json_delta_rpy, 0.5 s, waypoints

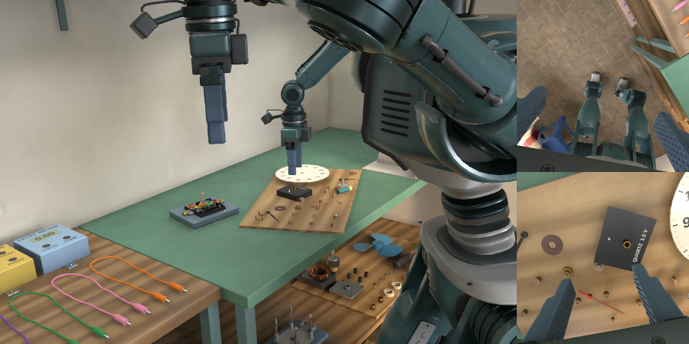R 228 -567 107, 0 0 -100, -33 -94 0, 60. L 392 140 410, 0 0 -100, 0 -100 0, 110. Base. Camera 352 837 571, -1 -95 -32, -100 3 -5

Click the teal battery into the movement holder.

{"right": {"position": {"x": -130.9, "y": -25.8, "z": -10.0}, "rotation": {"roll": 0.3, "pitch": 0.2, "yaw": -30.9}}, "left": {"position": {"x": 0.0, "y": 0.0, "z": -0.3}}, "base": {"forward": 0.1, "left": 0.1, "turn_left": 0.0}}
